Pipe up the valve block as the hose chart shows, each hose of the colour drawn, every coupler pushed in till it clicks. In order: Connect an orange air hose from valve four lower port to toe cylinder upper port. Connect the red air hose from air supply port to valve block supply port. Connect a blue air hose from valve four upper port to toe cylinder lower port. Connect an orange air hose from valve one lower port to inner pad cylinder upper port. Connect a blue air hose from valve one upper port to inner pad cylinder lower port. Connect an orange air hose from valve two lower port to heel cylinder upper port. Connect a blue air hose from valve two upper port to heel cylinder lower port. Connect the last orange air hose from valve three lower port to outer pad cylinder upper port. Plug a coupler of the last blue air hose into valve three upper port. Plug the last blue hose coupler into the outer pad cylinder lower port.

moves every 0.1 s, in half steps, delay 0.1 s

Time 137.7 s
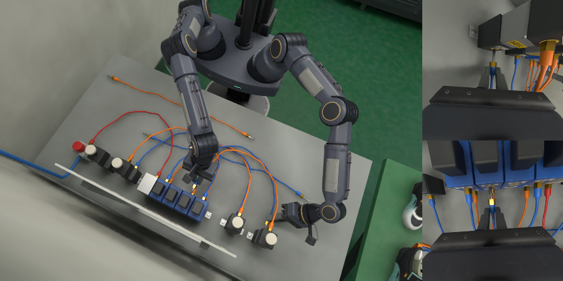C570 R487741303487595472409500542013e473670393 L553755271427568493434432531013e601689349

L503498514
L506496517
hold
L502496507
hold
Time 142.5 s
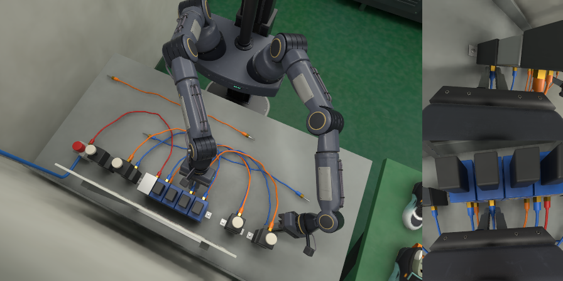C570 R484741296483592465410500543013e474672392 L550754262426567490434432531012e593697345

hold
L492500503
L489500494
L485500488
L482500485
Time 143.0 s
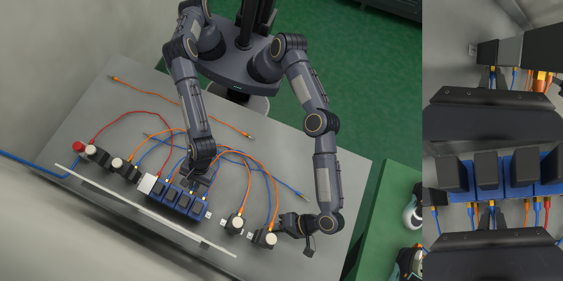C570 R484741296483592464410500543013e474672392 L550754261426567494434431531012e588704343

L482500485
hold
hold
Le498498499
L491502496
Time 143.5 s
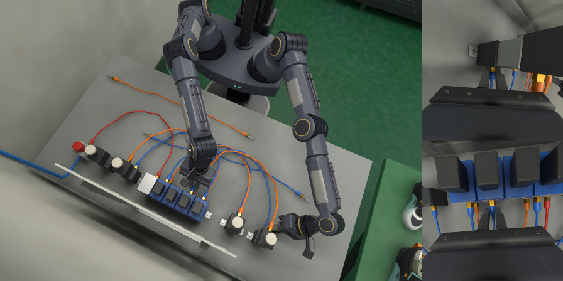C570 R484741296483592464410500543013e475672392 L550754261427568494434432531012e584709343

L495502507
L496502509
hold
hold
hold
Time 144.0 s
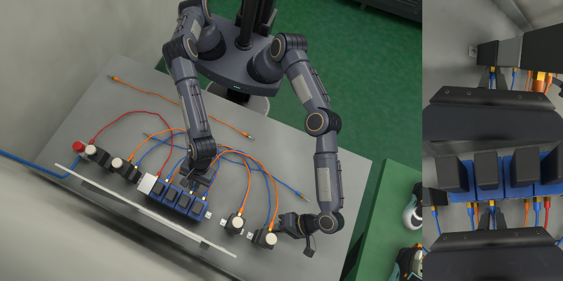C570 R484741296483592465410500543013e474672392 L550754261426567491434432531012e591699344

R499496504500500500513 L493502508500502500514
hold
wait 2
L495500507500500500500
hold
hold
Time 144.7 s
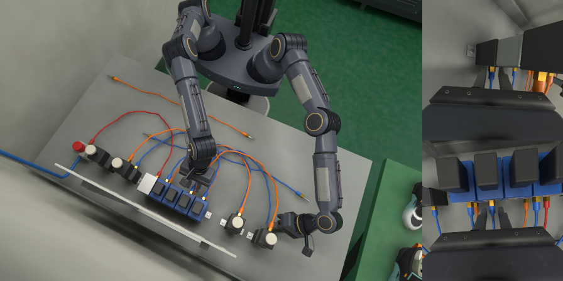C570 R484741296483592465410500543026e474672392 L549754262426567491434432531026e592699344

hold
R499500504
hold
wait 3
L500496506
hold
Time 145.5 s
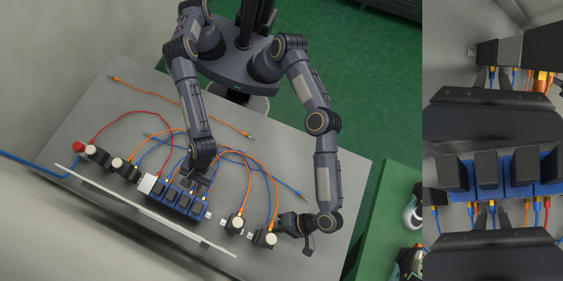C570 R484741296483592465409500543026e475672392 L549754262426567491434432531026e592699344

hold
hold
R500470511 L517476500
R500442522500502500508e490470515 L537456499500498500508
R494434545498508499500 L547438511499496497500
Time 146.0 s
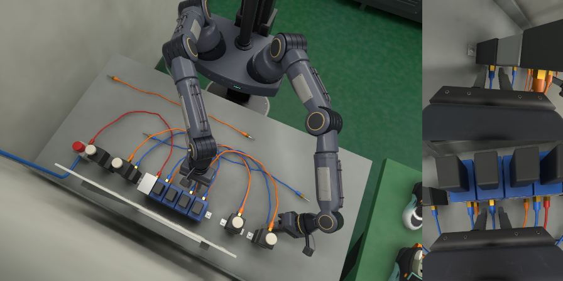C570 R484738297483592465410500543026e474668394 L551752261426567491434432531026e593698344

R481450568500514500500 L543434527498492495500
R468460584500520500500 L539426543496488494500
R461464597500524500500 L538420557497484492500
R453472602500528500500 L533418570497480490500
R445482601502530501500 L523426581497474486500
